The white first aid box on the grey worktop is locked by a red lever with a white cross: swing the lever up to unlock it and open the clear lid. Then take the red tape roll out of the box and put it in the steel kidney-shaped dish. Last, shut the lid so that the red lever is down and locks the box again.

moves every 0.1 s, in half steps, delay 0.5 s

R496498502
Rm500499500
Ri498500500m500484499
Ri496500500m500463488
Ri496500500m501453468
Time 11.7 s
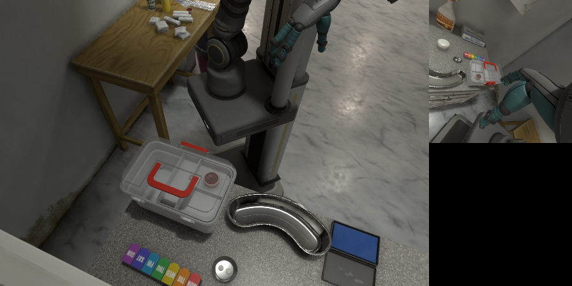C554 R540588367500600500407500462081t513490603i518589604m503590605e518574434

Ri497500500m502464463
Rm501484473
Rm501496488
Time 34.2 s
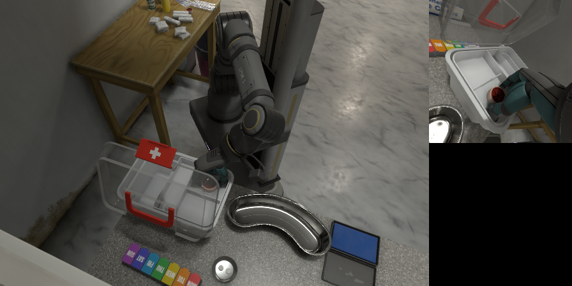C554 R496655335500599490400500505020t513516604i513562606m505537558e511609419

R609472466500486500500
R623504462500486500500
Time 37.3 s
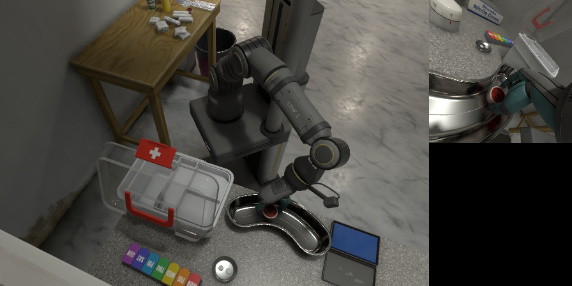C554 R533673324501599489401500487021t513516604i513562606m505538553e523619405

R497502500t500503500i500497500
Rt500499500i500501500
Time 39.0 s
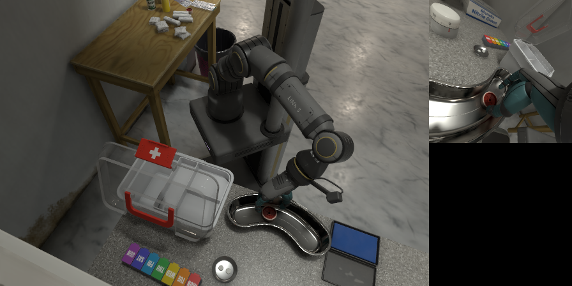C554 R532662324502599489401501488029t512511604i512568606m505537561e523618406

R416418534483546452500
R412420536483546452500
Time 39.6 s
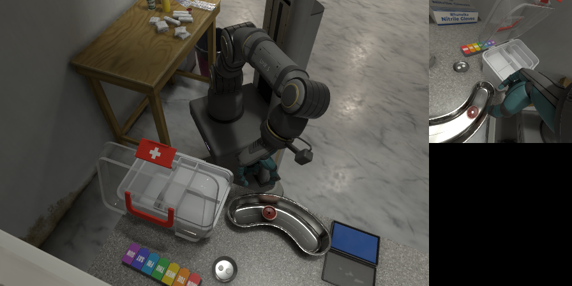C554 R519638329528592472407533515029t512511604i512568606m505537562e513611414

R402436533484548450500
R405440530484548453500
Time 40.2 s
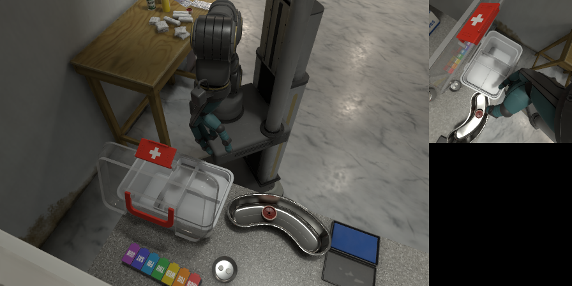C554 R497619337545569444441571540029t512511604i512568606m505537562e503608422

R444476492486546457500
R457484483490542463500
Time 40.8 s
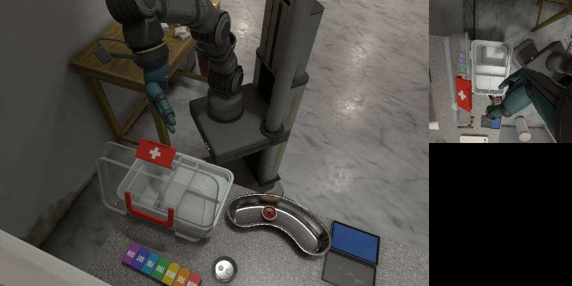C554 R476606340538542418493590543029t512511604i512568606m505537562e495608423

R499500494498502499500
hold
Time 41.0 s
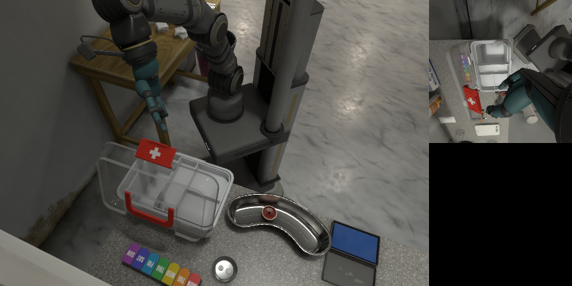C554 R473605338532536412508591540029t512511604i512568606m505537562e494609422

hold
hold
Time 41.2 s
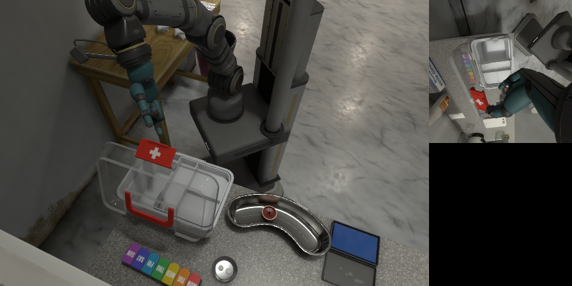C554 R471605335529533410514591538029t512511604i512568606m505537562e493610420

hold
hold
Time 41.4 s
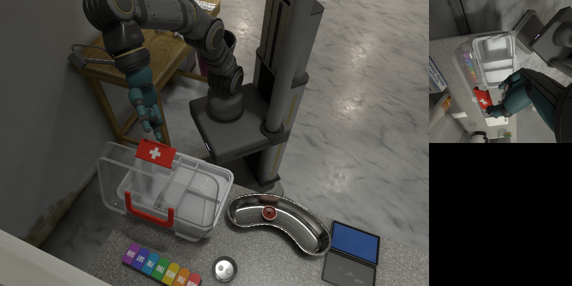C554 R471606334529533410515591538029t512511604i512568606m505537562e493610420

hold
hold
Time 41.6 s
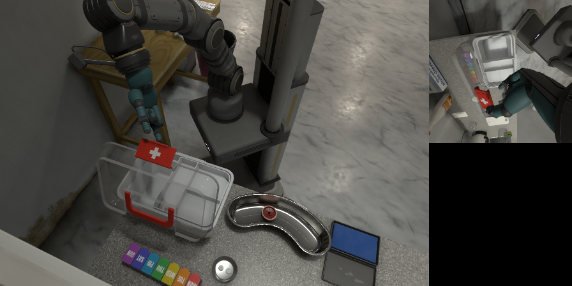C554 R471606334529532410515591538029t512511604i512568606m505537562e493610420

hold
R502504491t500505500i500494500
R507508480500498500500
R510510472t500505500i500494500
R510510472t500504500i500493500
R508506478t500504500i500493500
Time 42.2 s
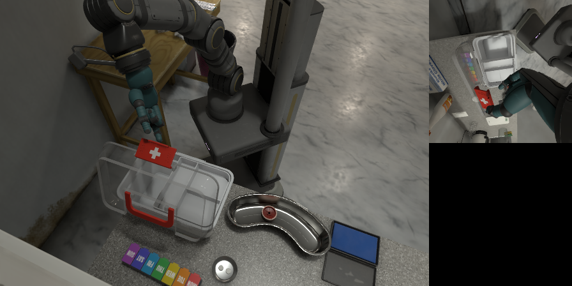C554 R471606334529532410515591538029t512511604i512568606m505537562e493610420

R506504484t500504500i500493500
R501502490t500504500i501492500
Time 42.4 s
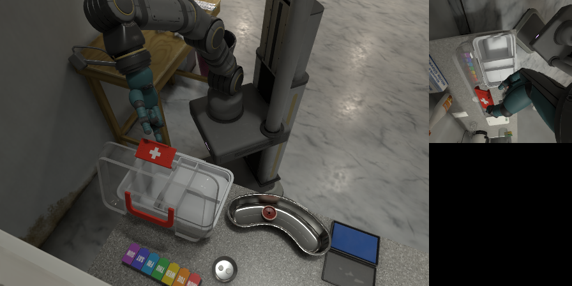C554 R472606332529532410515591538024t512514604i512563606m505537562e493611419

R499502494t500504500i501493500
R500500497t500505500i501492500
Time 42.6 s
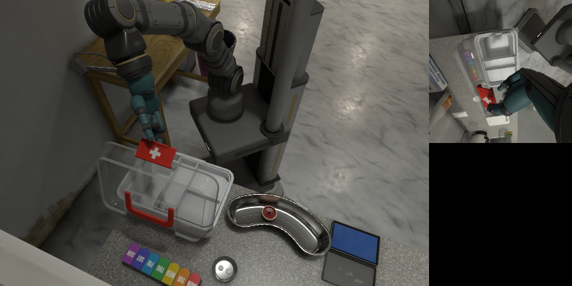C554 R473607330529533410515591538020t512516604i512560606m505537562e492612417

Rt500505500i501493500
R498500499t500505500i501493499
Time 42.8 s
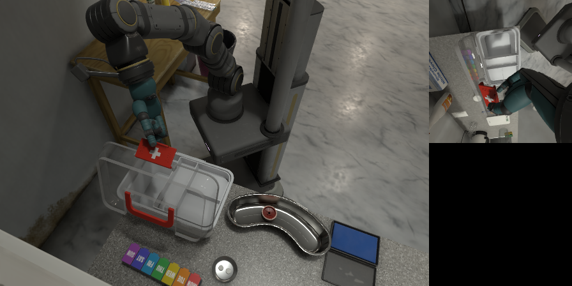C554 R474608328529533410515591538016t513518604i512556606m505537562e492612416

R498500499t500505500
Rt500505500i500497499
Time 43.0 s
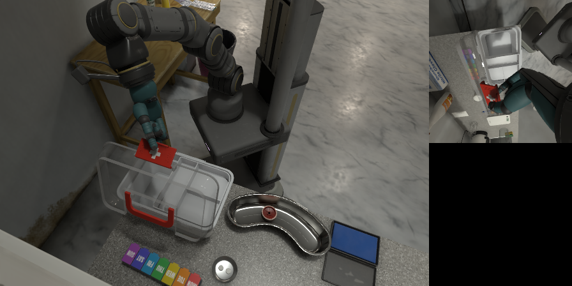C554 R474608327529533410515591538011t513520605i513551606m505537562e492613415

Rt500505500
Rt500502500
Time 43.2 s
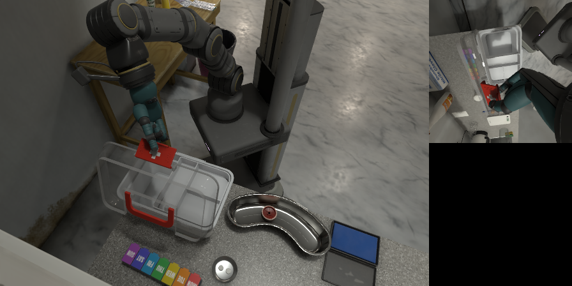C554 R474608327529533410515591538006t513523605i514547606m505537562e492613415

Rt500505498i501495498m500500499
Rt501507497i502492497m500500497
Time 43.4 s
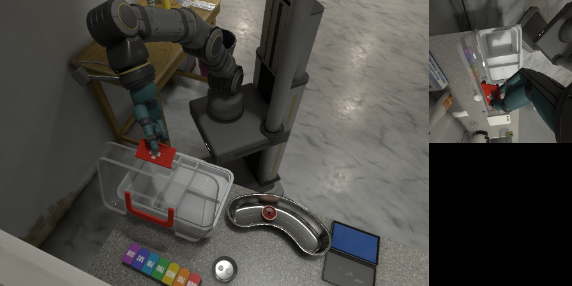C554 R474608327529532410515591538002t513526605i514543605m505537562e492613415

Rt501507497
R499500504t501507498i501494498m500500497
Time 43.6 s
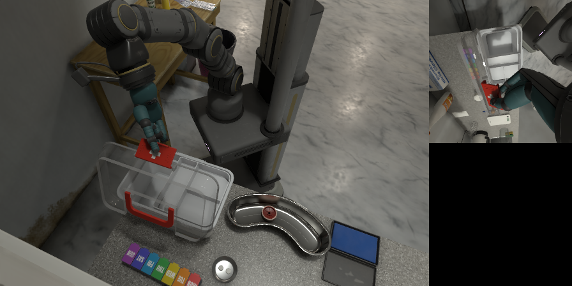C554 R474608327529532410515591538000t513528605i514543605m505537562e492613415

R501502511499500502500t500506499m500500497
R506506521496500502500i500496499
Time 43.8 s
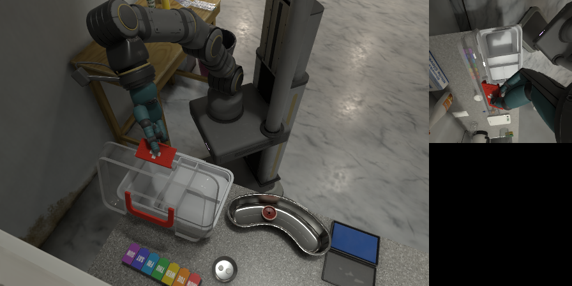C554 R474608327529532410515591538000t513529604i515541605m505537560e492613415

R512510536493500502500t501506499m500500497
R517518548489500504500
R523530563486500507500m500500499
R526542574484500507500t500506498
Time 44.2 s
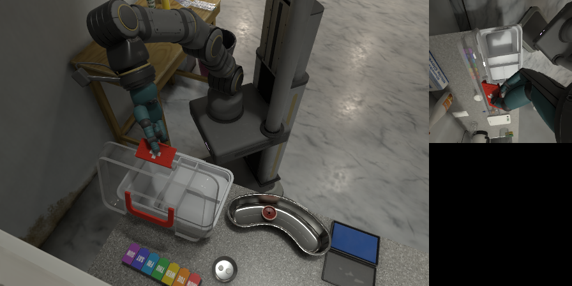C554 R474608327529532410515591538000t513529604i515541605m505537559e492612416

R529556581482500509500
R528570578481502507500
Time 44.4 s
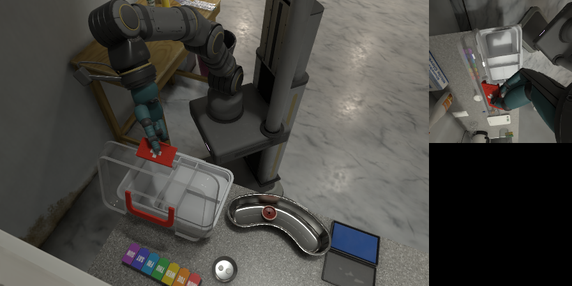C554 R475609328529531410514592537000t513528605i515542605m505537557e495609421

R526580574481502507500
R523586566482500506500
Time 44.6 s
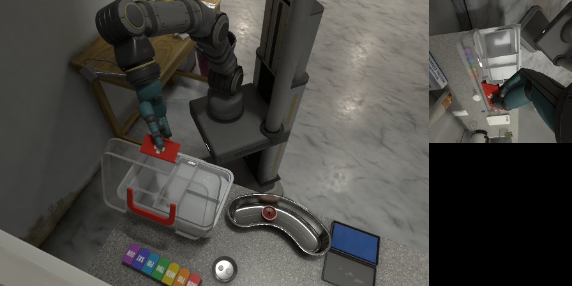C554 R476610332529528409513593533000t513528605i515542605m506537555e500606429

R519588555484500507500
R515584544486500507500
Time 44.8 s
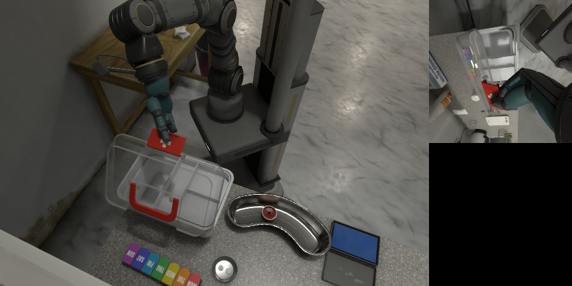C554 R479614338528524407511595528000t513528605i515542605m506537555e506604440

R510576535486500507500e518516554
R506564524491500505500
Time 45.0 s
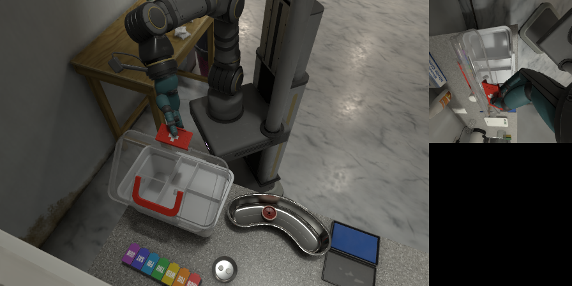C554 R481619345527519406509597522000t513528604i515542605m506537555e511604450

R504550517492500504500
R501538511493500502500
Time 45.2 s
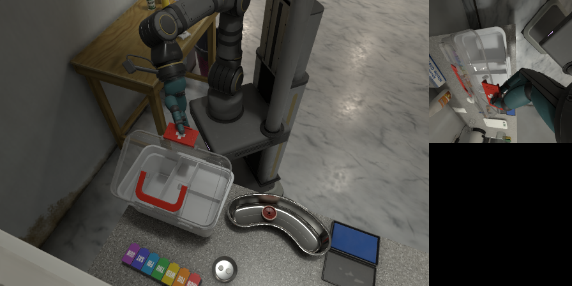C554 R483626350527514405507598516000t513528604i515542605m506537555e515605457

R501530508
R501522506496500502500
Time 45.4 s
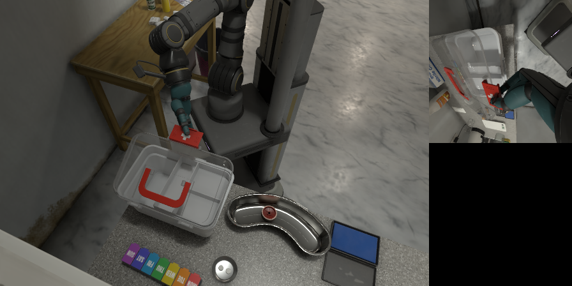C554 R485633354526510404505599512000t513528604i515542605m506537555e517606462

R499516504
R499512502
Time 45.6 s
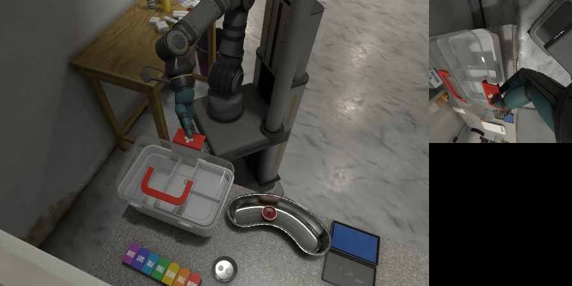C554 R485638355526507404503600509000t513528604i515542605m506537555e518607465

R499510502499500502500
R499508502
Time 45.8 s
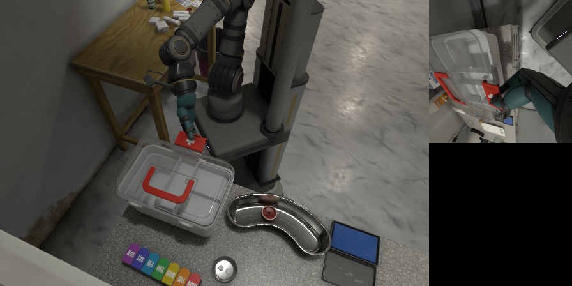C554 R486641356526505404503600506000t513528604i515542605m506537555e518608466

R499506502
R499506502
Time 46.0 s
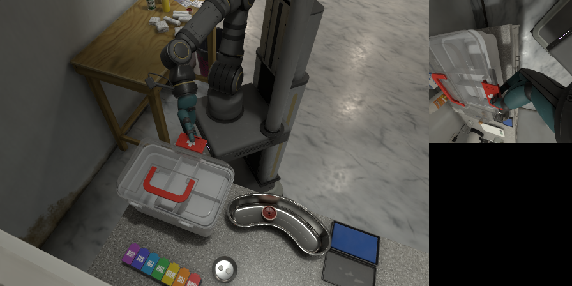C554 R486643357526504404502600505000t513528604i515542605m506537555e518608467

R499508502497500500500
hold
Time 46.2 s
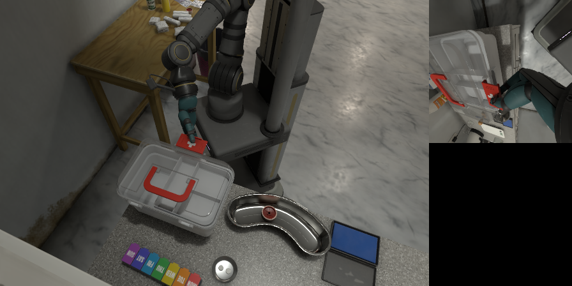C554 R486644357526504404502600505000t513528604i515542605m506537555e518608467

hold
hold
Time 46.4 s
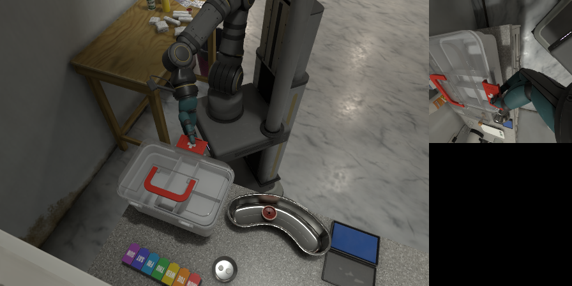C554 R486645357526504404501600504000t513528604i515542605m506537555e518608467

hold
hold
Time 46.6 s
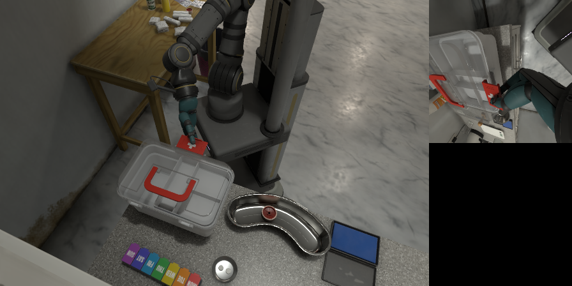C554 R486645357526504404501600504000t513528604i515542605m506537555e518608467

hold
R498502499
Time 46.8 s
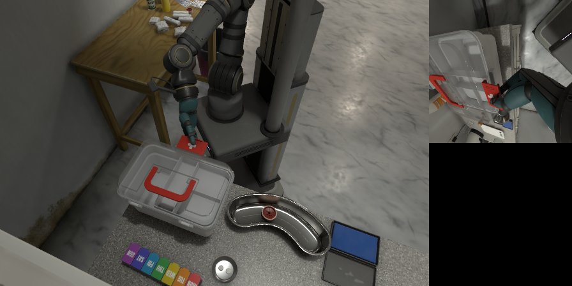C554 R486646357526503404501600503000t513528604i515541605m506537555e518608468

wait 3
R496498502t500505499i500497499
R496496505503502500500t500502500i500499500
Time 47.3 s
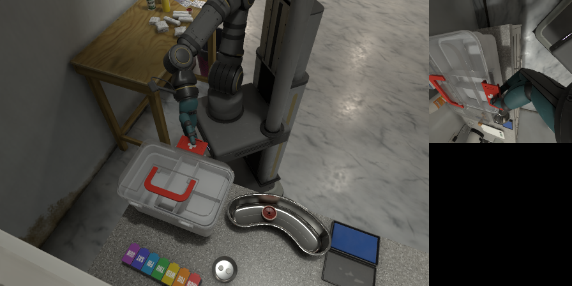C554 R486646357526503404501600503000t513528604i515541605m506537555e518608468

R498500506t500499500i500501500
R499506507504500498500t500499500
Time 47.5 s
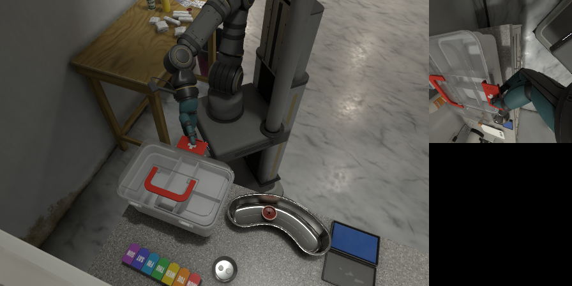C554 R486646357526503404501600503000t513527604i515541605m506537555e518608468

R501516508505500497500t500499500i500502501
R502524510508500496500t500499500i500504501
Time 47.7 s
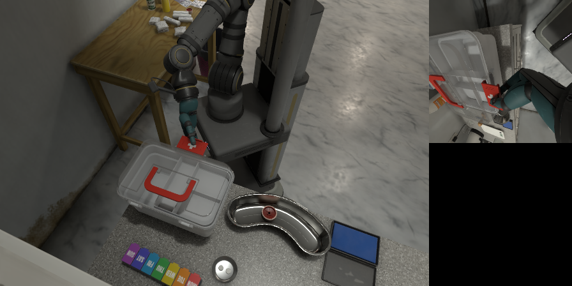C554 R486646357526503404501600503000t513527605i515541605m506537555e518608468

R503530513512500495500t500496499i499509500m500500501
R503532513516500493500t500490499i498520499m500500504
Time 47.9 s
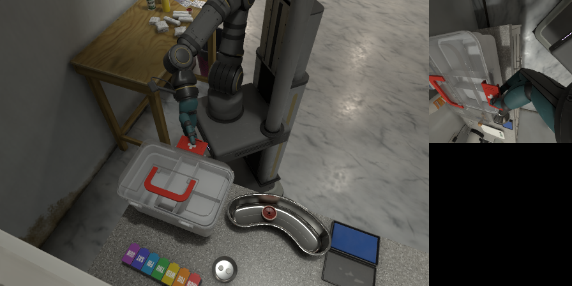C554 R486646357526503403501600504001t513526605i515542605m506537555e518608468

R501532508516500493500t500484498i498528496m500500505
R500532503514500496500t500488499i499517499m500500502
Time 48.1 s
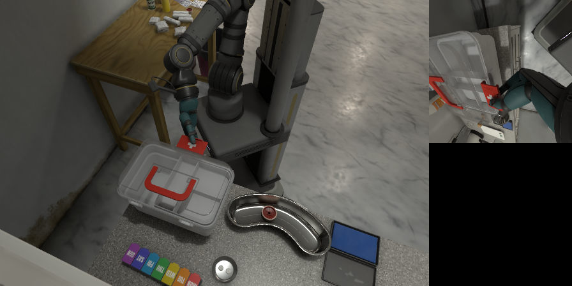C554 R486647358526504403502600505002t513524605i515541605m506537555e518608468

R497528497t500495500i500505501m500500503
R494526492504500498500i500498502
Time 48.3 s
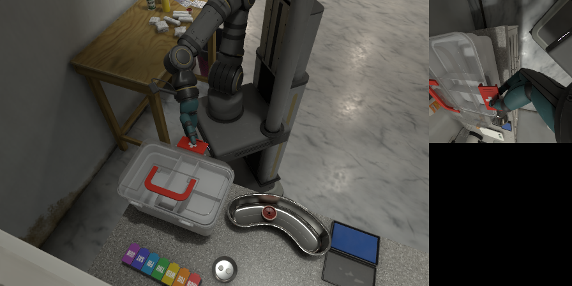C554 R487650359526507404503600508006t513522605i515544606m506537556e519608468

R492522488t500502501
R493516486m500500501
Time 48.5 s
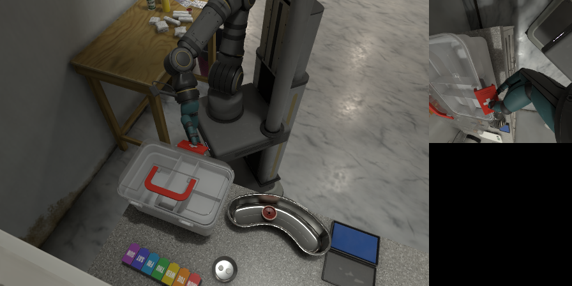C554 R487653360526511404505599513021t513514604i513559604m506537559e518608467

R495510491i500499500
hold
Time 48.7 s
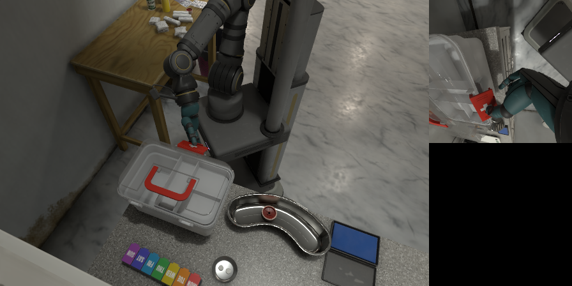C554 R487655360526514404506599516031t513508604i513566604m506537560e518607465

hold
hold
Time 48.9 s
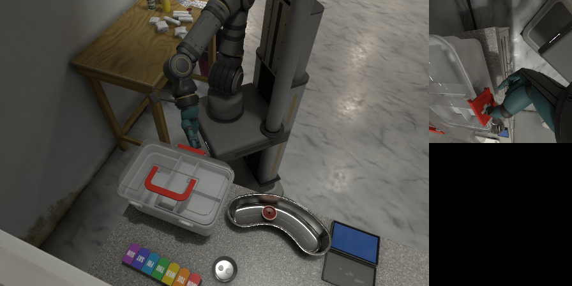C554 R487657359526514405507598517029t512509604i513565605m506537561e517607464

R504488517t501491500i500508500
R510470532t501484499i500514500
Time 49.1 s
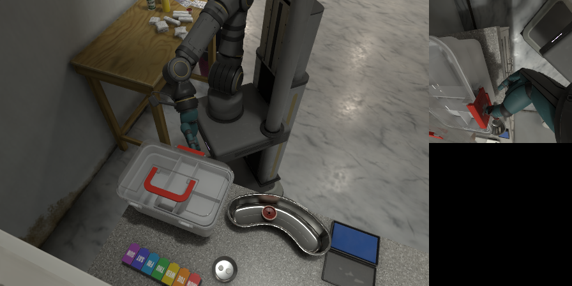C554 R486658358526514405507598517028t512510605i513564605m506537562e516606463

R512434539t500481498i500518500
R510404532t500486498i500517498
R508378525t500493499i500512498e521514528
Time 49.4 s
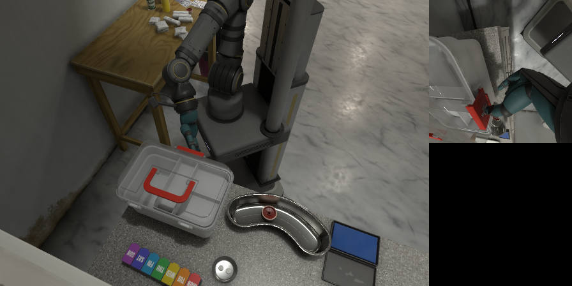C554 R486659358526514405507598517028t512510605i513564605m506537562e516606462

R508368522e513510519
R506370524
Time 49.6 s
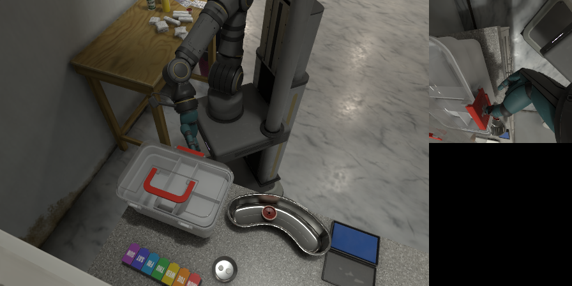C554 R487658359526514405507598517034t513506605i513568606m506537562e518607465

R506380521
R506402518
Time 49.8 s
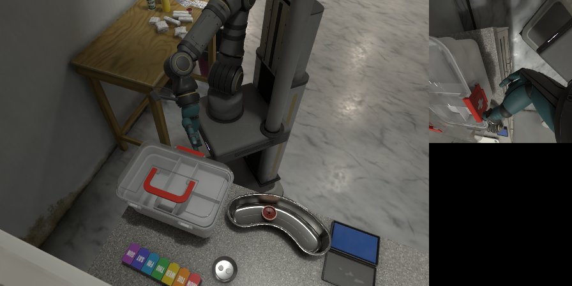C554 R488652362526514404507598516052t513494604i513580606m506537562e521609468

R504426514
R501454508
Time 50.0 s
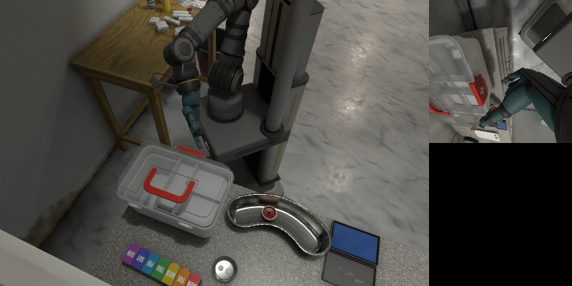C554 R489642364526514404507598517060t513489603i513588604m506537562e522610470

hold
hold
